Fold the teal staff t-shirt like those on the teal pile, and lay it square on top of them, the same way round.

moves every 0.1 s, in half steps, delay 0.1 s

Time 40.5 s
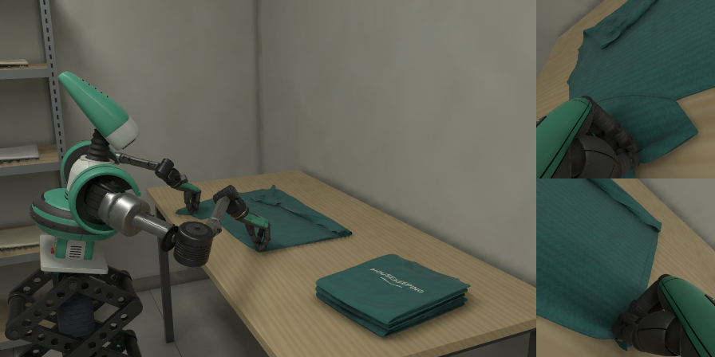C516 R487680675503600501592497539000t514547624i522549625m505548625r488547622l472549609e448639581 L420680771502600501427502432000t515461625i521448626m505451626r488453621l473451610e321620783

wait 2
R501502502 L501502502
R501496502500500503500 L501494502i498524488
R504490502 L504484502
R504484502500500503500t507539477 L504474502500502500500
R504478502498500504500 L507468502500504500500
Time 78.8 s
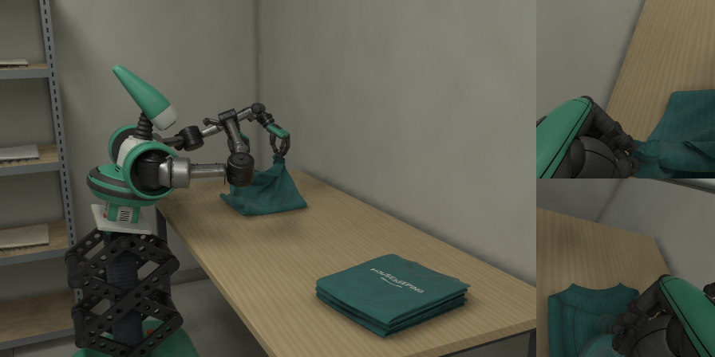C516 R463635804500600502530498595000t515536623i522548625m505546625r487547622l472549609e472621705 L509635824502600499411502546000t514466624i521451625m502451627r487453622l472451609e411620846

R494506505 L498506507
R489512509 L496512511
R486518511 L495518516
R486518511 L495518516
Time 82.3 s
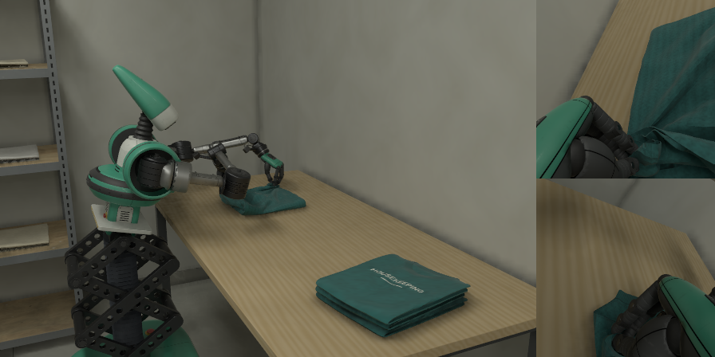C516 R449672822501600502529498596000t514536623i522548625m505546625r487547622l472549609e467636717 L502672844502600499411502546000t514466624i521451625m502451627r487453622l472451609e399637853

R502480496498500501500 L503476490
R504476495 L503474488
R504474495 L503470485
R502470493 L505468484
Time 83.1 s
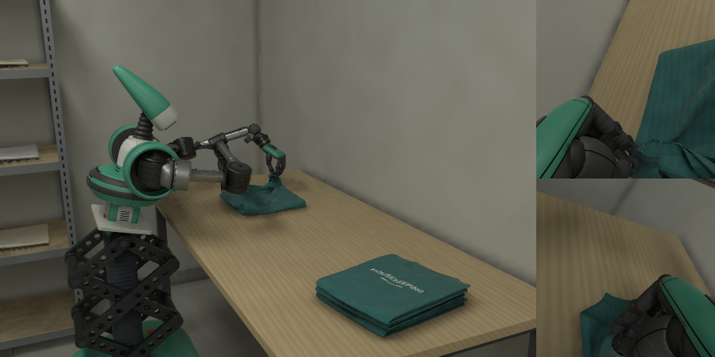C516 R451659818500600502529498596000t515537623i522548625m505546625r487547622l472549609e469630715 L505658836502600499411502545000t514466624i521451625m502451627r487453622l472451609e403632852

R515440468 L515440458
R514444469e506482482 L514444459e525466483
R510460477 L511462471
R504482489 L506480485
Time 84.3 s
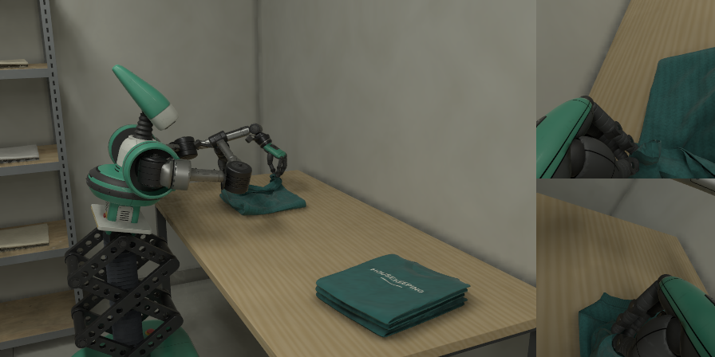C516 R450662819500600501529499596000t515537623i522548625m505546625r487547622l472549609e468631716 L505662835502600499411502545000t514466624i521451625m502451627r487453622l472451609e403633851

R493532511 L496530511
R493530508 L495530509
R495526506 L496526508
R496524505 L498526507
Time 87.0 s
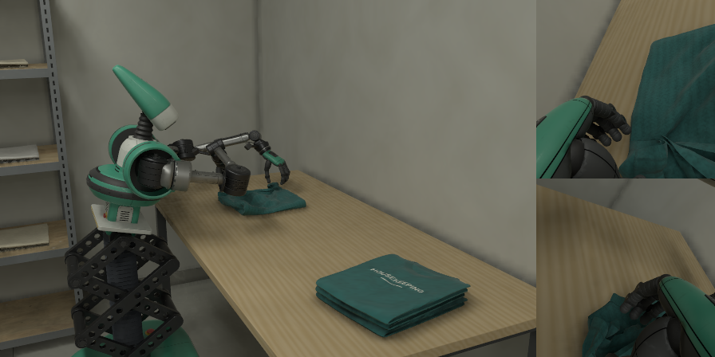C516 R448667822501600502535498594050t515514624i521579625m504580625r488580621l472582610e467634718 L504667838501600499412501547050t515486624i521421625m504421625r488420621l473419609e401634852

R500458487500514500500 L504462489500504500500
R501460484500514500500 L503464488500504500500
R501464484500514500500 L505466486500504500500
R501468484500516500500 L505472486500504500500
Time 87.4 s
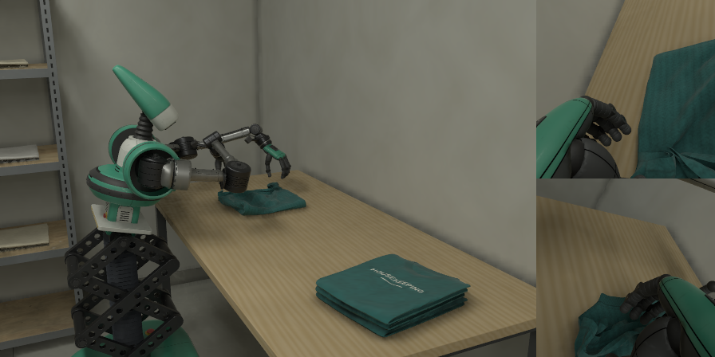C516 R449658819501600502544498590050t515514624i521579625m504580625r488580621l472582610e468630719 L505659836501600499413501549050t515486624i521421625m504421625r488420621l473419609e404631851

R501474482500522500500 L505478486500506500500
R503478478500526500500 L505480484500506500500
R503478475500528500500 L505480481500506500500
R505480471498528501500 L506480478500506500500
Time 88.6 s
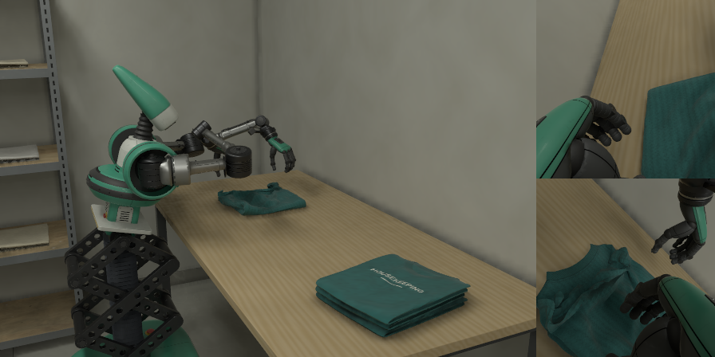C516 R453647799502600502587498550050t515514624i521579625m504580625r488580621l472582610e471614711 L510650821500600499421501561050t515486624i521421625m504421625r488420621l473419609e413626843

R510496451497526500500e502462473 L511496466500506500500
R507498469497516500500e501476484 L506498478
R501498489500506500500 L501498492
R500500500
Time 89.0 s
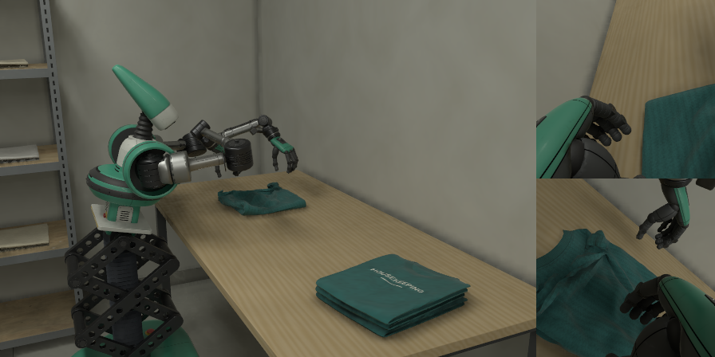C516 R454647792502600501592498539050t515514624i521579625m504580625r488580621l472582610e471608707 L511649816500600499422501563050t515486624i521421625m504421625r488420621l473419609e415625841

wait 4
L500498500
hold
L499498498
hold
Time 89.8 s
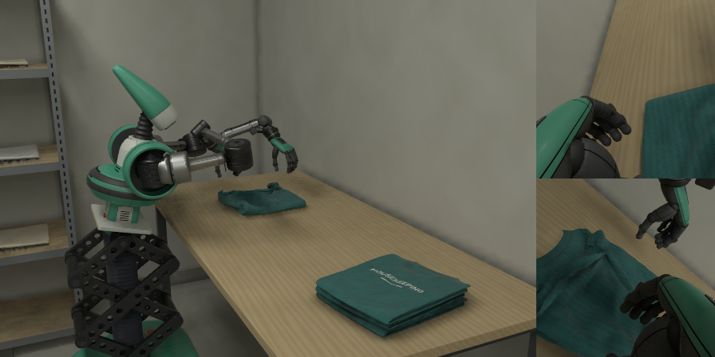C516 R454647792502600501592498539050t515514624i521579625m504580625r488580621l472582610e471609707 L511649816500600499422501563050t515486624i521421625m504421625r488420621l473419609e415625841

hold
B501501495
B504504481
B508507462
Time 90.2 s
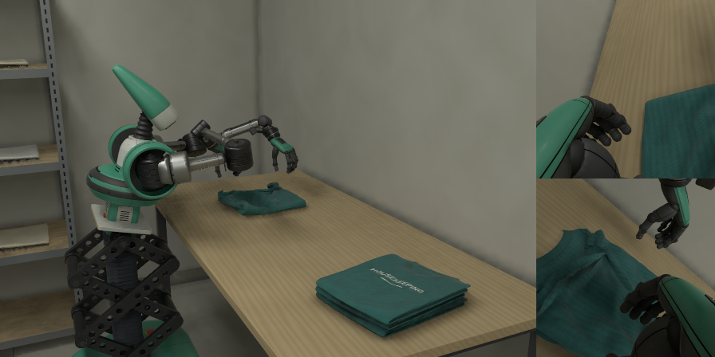C516 R455647791502600501593498538050t515514624i521579625m504580625r488580621l472582610e471609706 L512649815500600499423501564050t515486624i521421625m504421625r488420621l473419609e417625840

B511509448
B512510444
B511509449
R497498500 B508507463
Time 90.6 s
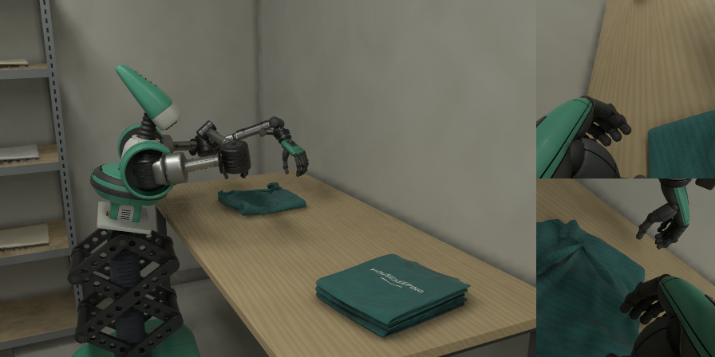C516 R464647784502600501597498526050t515514624i521579625m504580625r488580621l472582610e469609698 L523649800500600499431501573050t515486624i521421625m504421625r488420621l473419609e431626837

B504503483
hold
hold
hold
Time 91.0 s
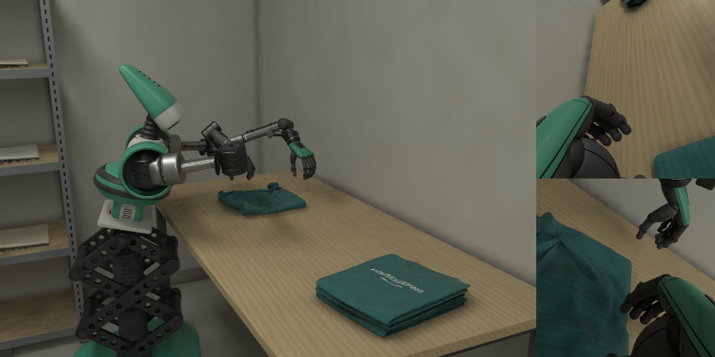C516 R468647779502600501598498520050t515514624i521579625m504580625r488580621l472582610e467609693 L528649791500600499436501577050t515486624i521421625m504421625r488420621l473419609e439625835

hold
hold
R503500498500506500500t500501500i500499500m500499500r500496500l501496500 L500500500500504500500t500495500i500505500m500504500r500505500l500504500
R504498495500514500500t500510499i500495500m500497500e498484501 L499498498500506500500
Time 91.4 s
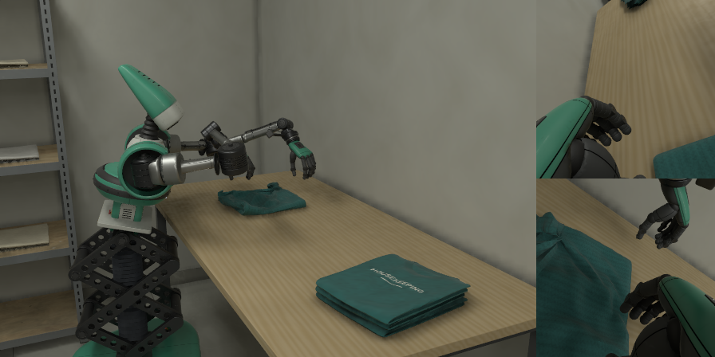C516 R468647779502600501598498519050t515514624i521579625m504580625r488580621l472582610e467609693 L528649791500600499436501577050t515486624i521421625m504421625r488420621l473419609e439625834

R504500492501518502500t500502500i500498500m500498500r500498500l500500499e495474504 L498498497503508500500t500495500i500505500m500505500l500504500
R505500491501518502500t500506500i500496500m500498500r500499500l500499500e496476501 L498500497503508500500t500492499i500504500m500502500r500502500
R507502489500520503500t501517497i500490499m500494499l500499500e495476504 L498502497503510500500t500499500i500501500
R508502491500522503500t500502500i500498500m500499500e494470505 L498504497501512502500t500495500i500503500m500502500
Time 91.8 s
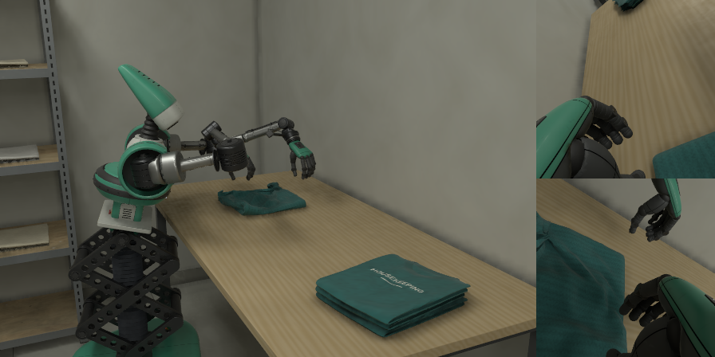C516 R469647777501600501600499507040t515521624i521575625m504577625r488576621l473579609e467604693 L528649791500600500441500581036t515478624i521427625m504426625r488425622l473423609e440625833

R510502490500526503500t500494500i500502500m500499500e492466506 L498504497501512502500t500502500i500499500m500500501
R510502487500528503500t499489501e491466507 L498504497503512500500t500502500
R512504486500530503500e489464509 L496508495503514500500m500499500
R512506486501532502500i500501500e489466509 L498508494503516500500
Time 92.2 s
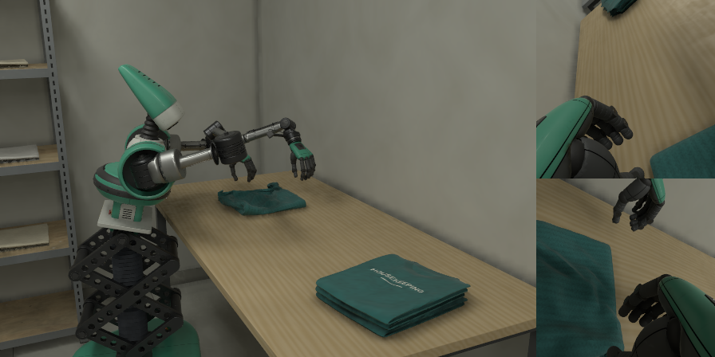C516 R471648775499600501599501488040t515519624i521574625m504575625r488576621l473578609e465596695 L528650790499600502448498586038t515479624i521427625m504426626r488426622l473424609e441624831

R512510486501534502500e487470510 L498512494504516502500
R513510485500534503500e490474510 L498512494504516502500
R515510483501536504500e488474514 L496514495504518502500
R513510485501536504500e490478513 L496514495503518500500
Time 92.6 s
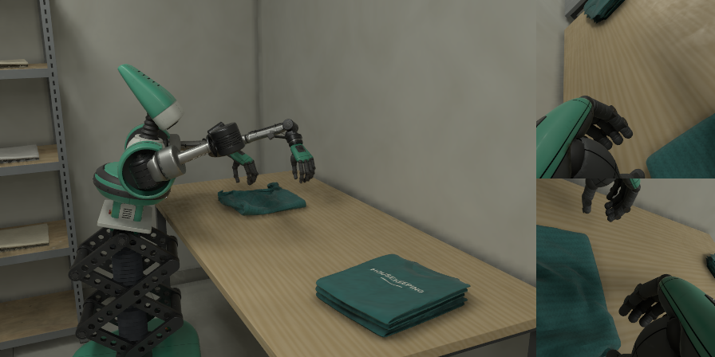C516 R473650772497600502593503464042t515518624i521575625m504575625r488576621l473578609e463591697 L527653789498600504459495591039t515480624i521426625m504426625r488426622l473424609e442623827

R513510485500534503500e495488509 L498516494503516500500
R513510485500532503500e499498508 L498516494503514500500
R512514486501532502500e498496507 L496518495501514502500
R511516489502530503500e495490509 L496522495501514502500
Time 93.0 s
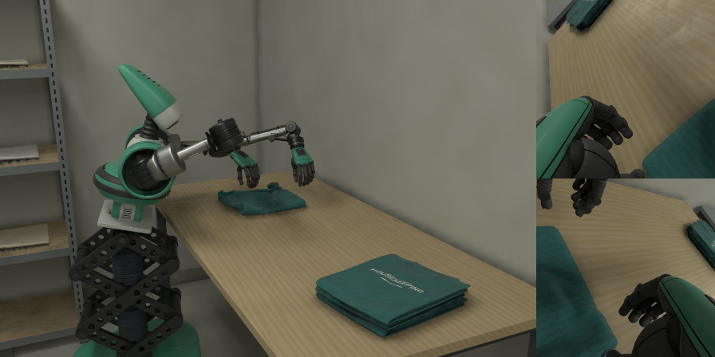C516 R476653769495600503582506443042t515518624i521575625m504575625r488576621l473578609e462589699 L527656788499600506470493595039t515480624i521426625m504426625r488426622l473424609e444623823

R511516489501526502500e495490506 L498522497503514500500
R510516490501524502500e500500503 L496522495503512500500
R507516489501522502500e504510502 L496524495503510500500
R508516491501520502500e507516502 L498524494500510500500
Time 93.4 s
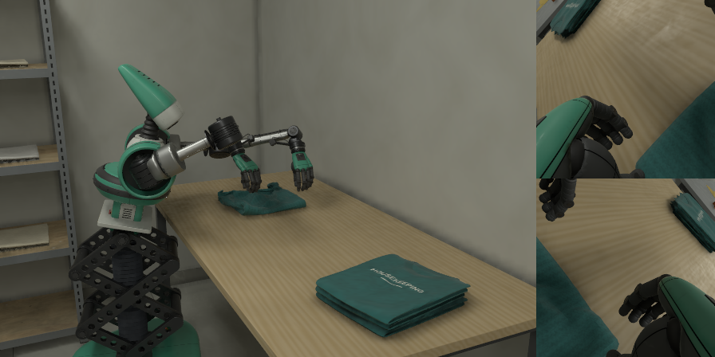C516 R478656767495600506569508428042t515518624i521575625m504575625r488576621l473578609e461589700 L526661787498600508479492597039t515480624i521426625m504426625r488426622l473424609e445624820

R507514492501516502500e504510499 L499522496500508500500
R507512492500514500500e504510499 L498518497500506500500
R504508495500510500500e502504499 L497512500503504500500
hold
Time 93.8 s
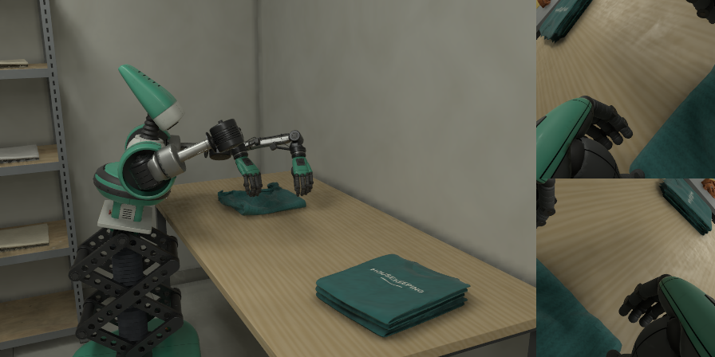C516 R480659765495600506560508421042t515518624i521575625m504575625r488576621l473578609e462591700 L526666787499600508484492598039t515480624i521426625m504426625r488426622l473424609e445625819

hold
R498498501 L500498500
R498500501 L500500500
R500506500 L500504497
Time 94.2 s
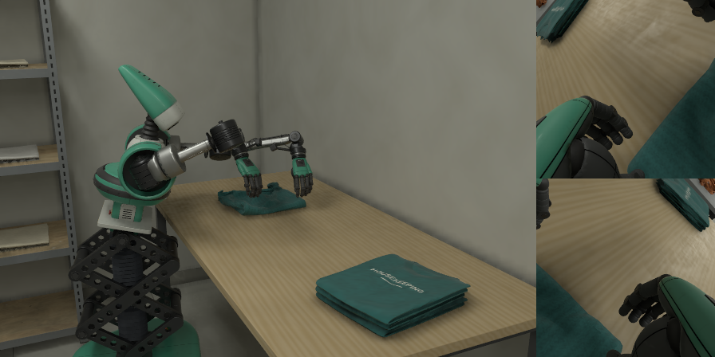C516 R480659765495600507560509420042t515518624i521575625m504575625r488576621l473578609e462591700 L526666787499600509485491598039t515480624i521426625m504426625r488426622l473424609e445625819

R500512497 L500508497
R500518497 L500510497
R500520497 L502512496
R500524497 L501514494
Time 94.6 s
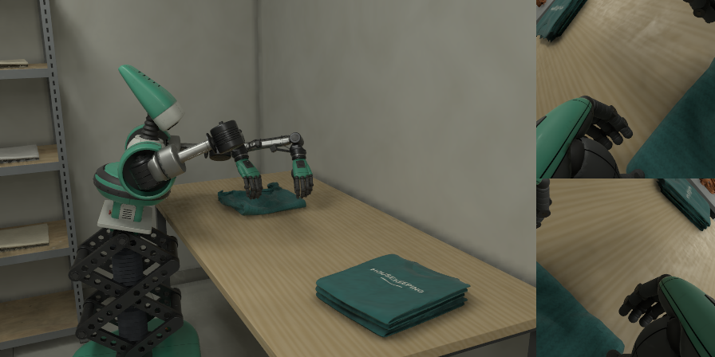C516 R480662765494600507560509420042t515518624i521575625m504575625r488576621l473578609e463592700 L526668786499600509485491598039t515480624i521426625m504426625r488426622l473424609e445626818

R500528497502500499500 L499518496497500500500
R502530499 L499520498
R500532500 L500520500
R500532500 L500518500
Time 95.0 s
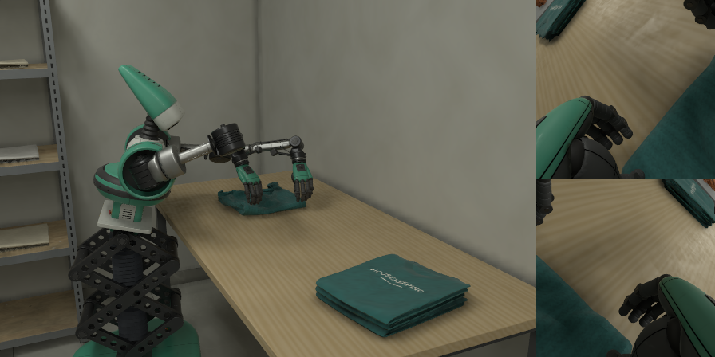C516 R480668765495600507560509420042t515518624i521575625m504575625r488576621l473578609e464595701 L526672786499600508485492598039t515480624i521426625m504426625r488426622l473424609e445628818

R500530500 L500518500
R500526500 L500518500
R500522500 L500516500
R500518500 L500512500
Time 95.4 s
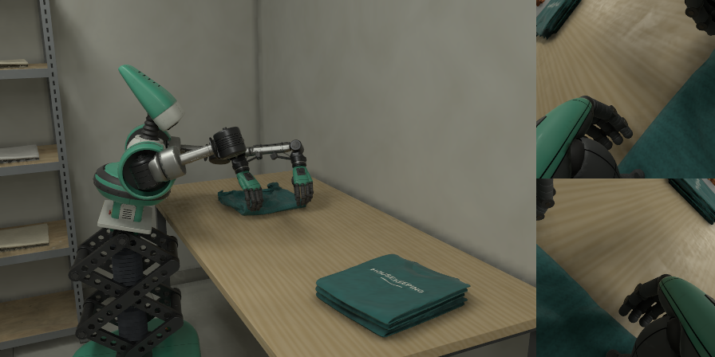C516 R480674765495600507560509420042t515518624i521575625m504575625r488576621l473578609e465598702 L526676786499600508485492598039t515480624i521426625m504426625r488426622l473424609e445630817

R500514500 L498508501
R497508500
L500502500
R500500500
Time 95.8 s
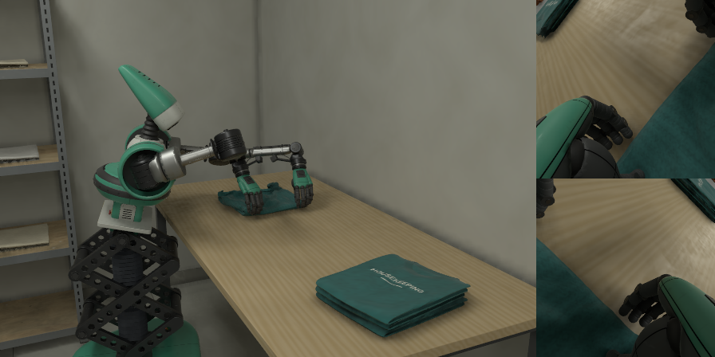C516 R480677765495600507560509420042t515518624i521575625m504575625r488576621l473578609e465599702 L526677786499600508485492598039t515480624i521426625m504426625r488426622l473424609e445630817

hold
R500500500
Rt500501501 Lt500500501
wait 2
R500502500t501500500 L498502501
R500504500 L498506501
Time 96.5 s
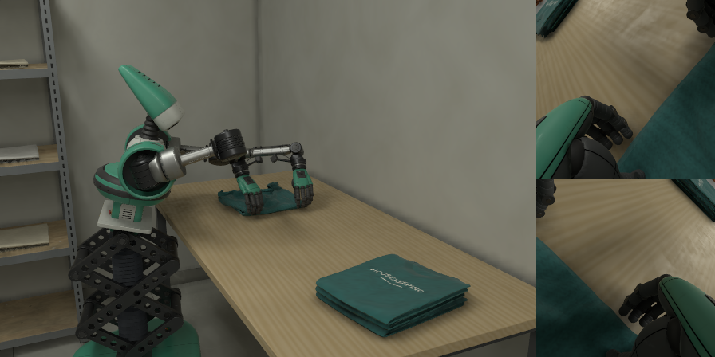C516 R480677765495600507560509420041t515519625i521575625m504575625r488576621l473578609e465599702 L526677786499600508485492598039t515480625i521426625m504426625r488426622l473424609e445630817

R500506500 L498508501
R498506501 L500508500
R498508501 L500508500
R500506500 L500508500t499501499
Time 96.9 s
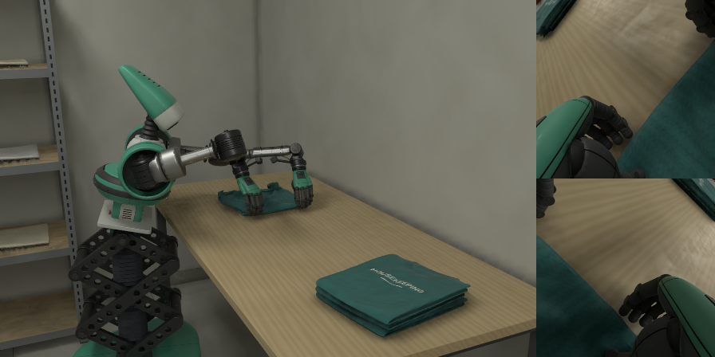C516 R480678765495600507560509420041t516519625i521575625m504575625r488576621l473578609e465600702 L526679786499600508485492598039t515480625i521426625m504426625r488426622l473424609e445631817

R500506500
R500506500t499500499
hold
R500504500t499499500 L501506502500500500500
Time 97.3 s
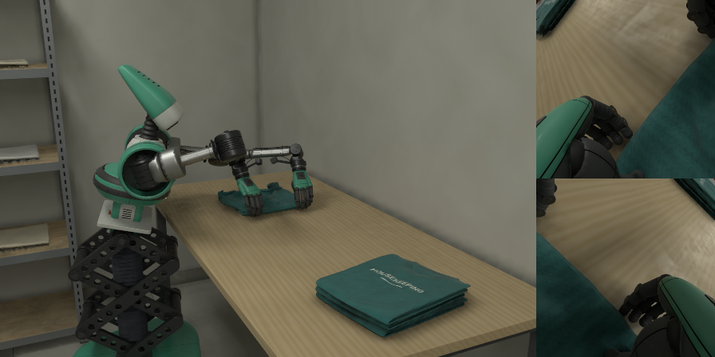C516 R480679765495600508560509420041t515519624i521575625m504575625r488576621l473578609e465600703 L526679786499600508485492598039t515480624i521426625m504426625r488426622l473424609e445631817

Lt500500501
R500506500 L500508503
hold
hold
R500504500 L501508502
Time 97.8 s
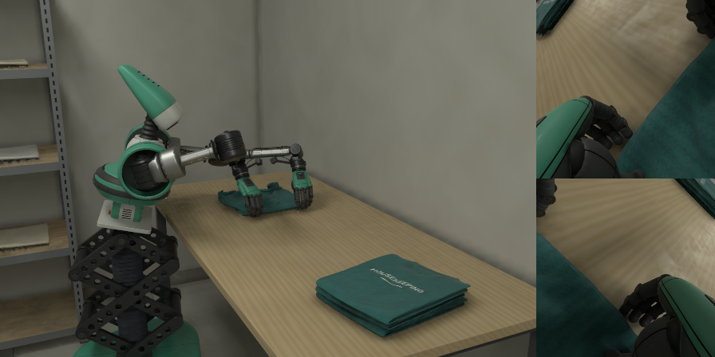C516 R480679765495600508560509420041t515519624i521575625m504575625r488576621l473578609e465600702 L526679786499600509485491598039t515480624i521426625m504426625r488426622l473424609e445631817

Lt501500500
Rt500502500i500498500m500498500r500497500l500498500 Lt501497500i500502500m500503500r500503500l500502500
Rt500504500i500495500m500496500r500495500l500496500 Lt500495500i500505500m500505500r500505500l500504500
R498504501m500496500r500495500l500496500 L500506503m500505500r500505500
R498504501t500504500i500495500m500496500r500495500l500496500 Lt500495500i500505500m500505500r500505500l500504500
R498504501t500504500i500495500m500496500r500495500l500496500 L500508503t501495500i500505500m500505500r500505500l500504500
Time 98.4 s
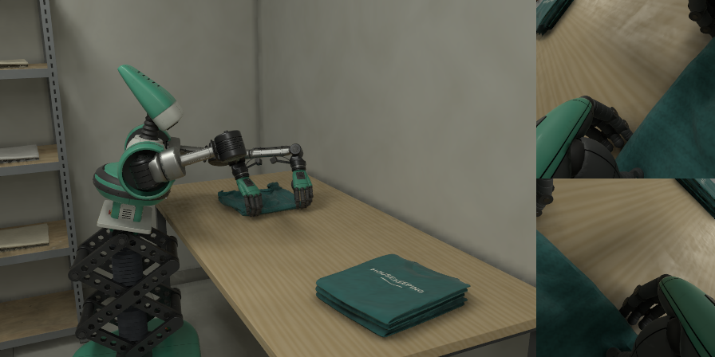C516 R480679765495600508560509420034t515521624i521570625m504570625r488570621l473573609e465600703 L526679786499600509484491598031t514477625i521432625m504432625r488432622l473428609e444631817

R498506501t500504500i500495500m500496500r500495500l500495500 Lt501495500i500505500m500505500r500505500l500505500
Rt500504500i500495500m500496500r500495500l500495500 L500508503t501494500i500505500m500505500r500505500l500505500
R500506500t500504500i500495500m500496500r500495500l500495500 L501508502t501494500i500505500m500505500r500505500l500505500
R498506501t500505500i500495500m500496500r500495500l500495500 L502508503t501499500i500505500m500505500r500505500l500505500
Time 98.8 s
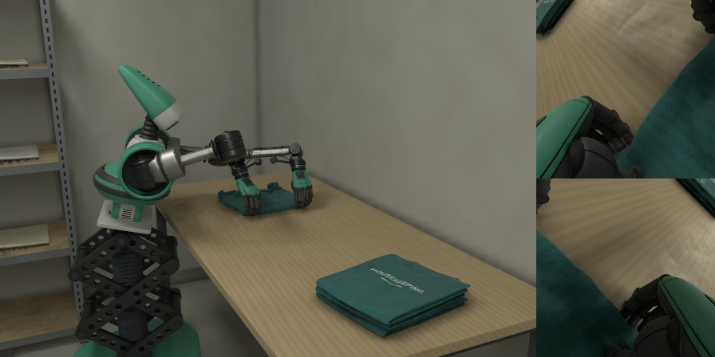C516 R479679765495600508560509420026t516523624i521564625m504565625r488564622l472567609e465600703 L526679787499600509484491598023t514475625i521437626m504438625r488438622l473434609e444631818

Ri500495500m500496500r500495500l500494500 L501508502i500506500m500505500r500505500l500505500
Rt499506500i500494500m500496500r500495500l500494500 L500508503i500506500m500506500r500505500l500506500
R498508501t499506500i500494500m500496501r500495500l500494500 Li500507499m500506499r500505500l500506500
Rt499502499i500493499m500495500r500495500l500494500 L501508504i500508499m500506499r500505500l500506500
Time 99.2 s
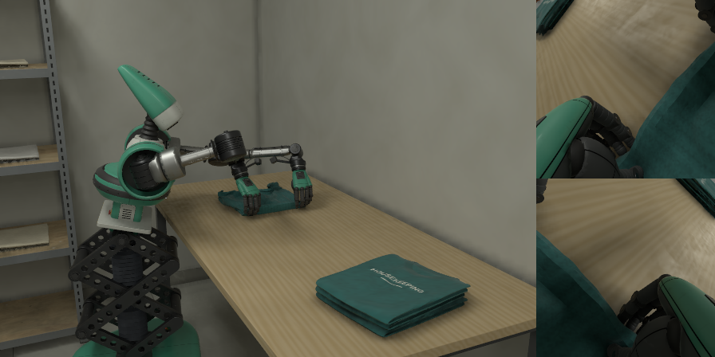C516 R479679766495600508560510420019t515525625i521559626m504560625r488557622l472560609e465600703 L526679787499600509485491598017t515475625i521442626m504444626r488445622l473441610e444631818

R498506501i500492499m500495500r500495500l500494500 L501508504i500507499m500506499r500505500l500506500
Ri500492499m500494499r500495500l500494500 L501508504i500507500m500506500r500505500l500506500
R498506501i500492499m500494500r500495500l500494500 Li500507499m500506500r500505500l500506500
Ri500492498m500494500r500495500l501495500 Lt500495499i500504498m500501499
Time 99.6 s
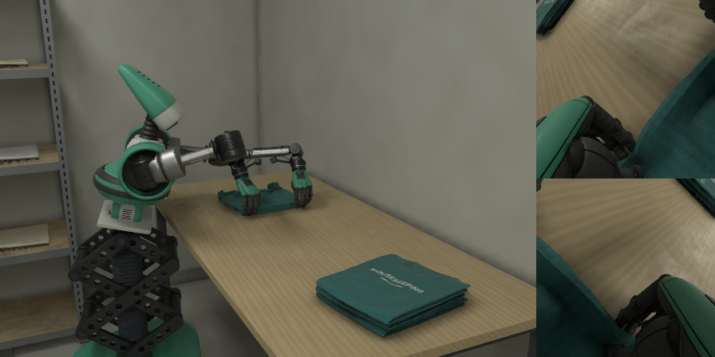C516 R479679766495600508560509420015t515524624i522554627m504554626r488551622l472552610e465600703 L526679787499600508485492598012t516475625i522448626m503449626r488451622l472449610e444631818

R498508501m500494500r500495500 Lt501479495i499510496m501505497
Ri499496499 Lt503465487i498517492m501508495
Rt501519496i498489496m500495497 L500508503t505457480i497522489m501512494
R498506501t503534489i497481491m501491494
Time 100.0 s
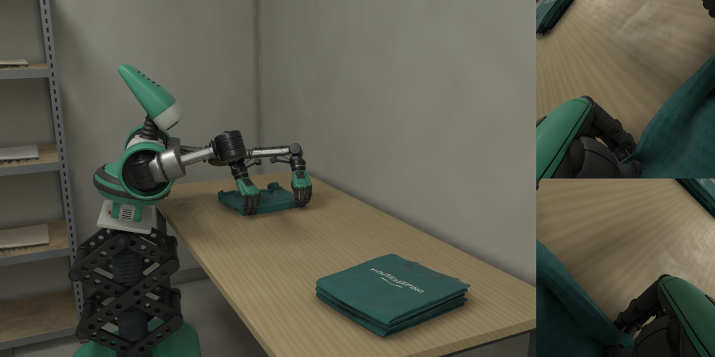C516 R479679766495600508560509420010t516525624i521550626m504550626r488547622l473549610e465600704 L526679787499600508484491598003t515468624i520450625m504450625r488452622l473451610e444631818

Rt504543481i497476487m501488492 Li498523488
Rm501489494 Lt505461481i498524488m499513493
Li497524488
Ri497475487 Lt504460480m500514493
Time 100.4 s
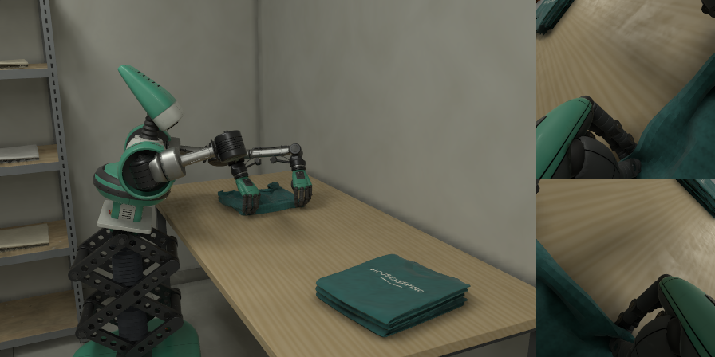C516 R479679766495600508560509420003t517531623i521550626m508549625r487548623l473549610e465600704 L526679787499600508484492598002t515468624i521450626m502451625r488452622l473451610e444631818

Rt504538482m497488494 Lt505459480i497525487
hold
Rm499486493
Rt504539482 Lt505458479
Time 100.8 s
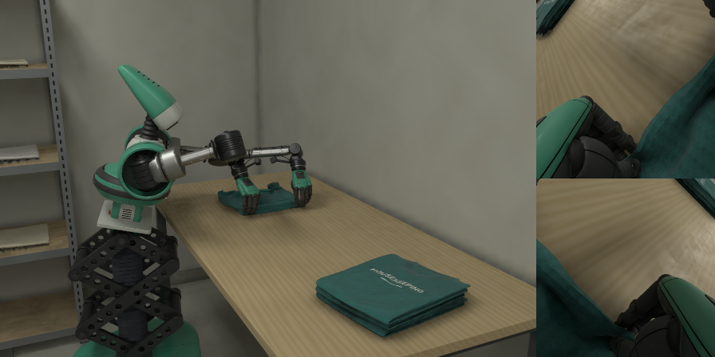C516 R479679766495600508560509420003t516532623i521551626m502549626r487548623l473549610e465600704 L526679787499600508484492598002t515468624i521450626m502451626r488453622l473451610e444631818

hold
Rt504539481
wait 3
R498498501497498500500 L501498502
R498488504 L501488504498498501500
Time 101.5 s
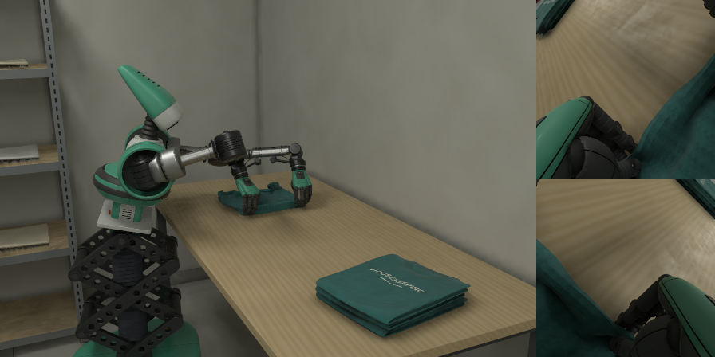C516 R479679766495600507560509421003t516532624i521551626m504550627r487548623l473549610e465600704 L526679787499600508485492598002t515468624i521450626m502451626r488453622l473451610e444631818

R498480504499496498500 L501480504497496502500
R498474504499496498500 L499474506
R495468504498496497500 L498468504498498501500
R495466504498496497500 L498466504498496501500
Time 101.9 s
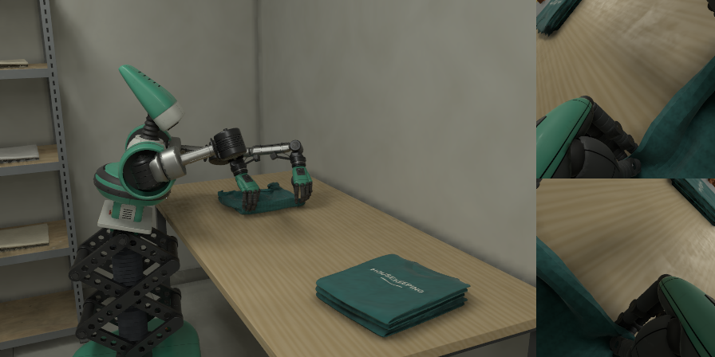C516 R479674767496600506562507422003t516533624i521551626m504550627r487548623l473549610e464597704 L526674788497600507483493598002t515468624i521450626m502451626r488453622l473451610e444629819

R497464502 L498464507498496501500
R498462504499496498500t504539481 L496462508497496500500
R496458505497496500500 L493456508497496500500
R495454504497496500500 L492454509497496500500
